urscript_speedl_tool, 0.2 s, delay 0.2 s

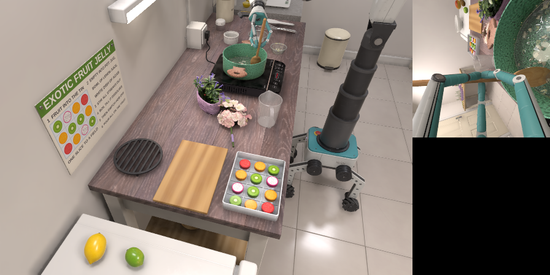R 224 599 1211, -8 40 -91, 53 79 31, 5, tips 0 -6 198, 5 2 199, -14 9 199. Base. Camera 808, 0 69 72, 100 0 0

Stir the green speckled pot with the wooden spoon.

speedl(in_tool([0.160, -0.077, -0.028, 0.00, 0.00, 0.00]), a=5)
rq_move(255)
set_thumb([0.000, 0.000, 0.000])
set_index([0.000, 0.000, 0.000])
set_middle([0.000, 0.000, 0.000])
set_base([0.000, 0.000, 0.00])
